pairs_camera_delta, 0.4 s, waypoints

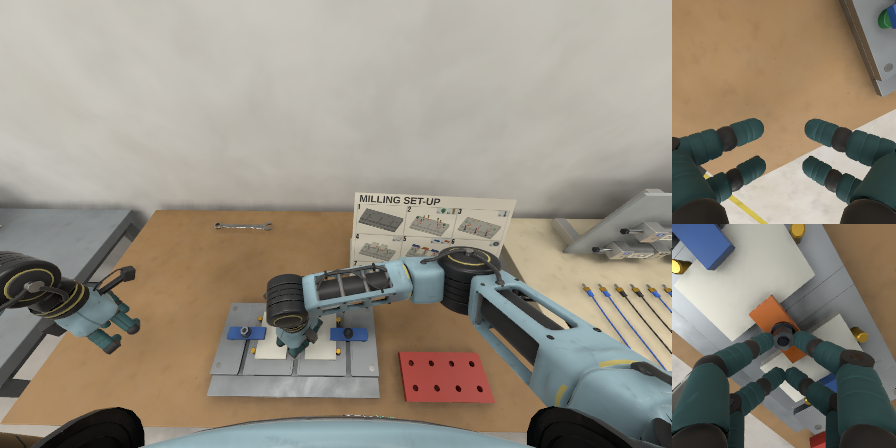R -82 269 539, 0 65 76, 62 -60 51, 15, tips 18 -16 131, 19 15 131, -19 8 128, -19 -6 128. L -449 217 479, -1 64 77, 82 44 -36, 29, tips 19 23 109, 19 -23 109, -19 -23 109, -19 23 109. Base. Head 0 50. Camera 668, 0 -64 -76

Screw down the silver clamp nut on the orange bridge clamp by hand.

R: position x=+0 y=+0 z=+0 rotation rx=+0.0 ry=+0.0 rz=+0.1 grip=+13 thumb thumb_x=+1 thumb_y=-6 thumb_z=+1 index index_x=+0 index_y=+8 index_z=+0 middle middle_x=+0 middle_y=+12 middle_z=+3 ring ring_x=+0 ring_y=-14 ring_z=+3 | L: position x=+0 y=+0 z=+0 grip=+1 thumb thumb_x=+0 thumb_y=+1 thumb_z=+0 index index_x=+0 index_y=-1 index_z=+0 middle middle_x=+0 middle_y=+0 middle_z=+0 ring ring_x=+0 ring_y=+0 ring_z=-1 | base forward=+0 left=+0 turn_left=+0.0
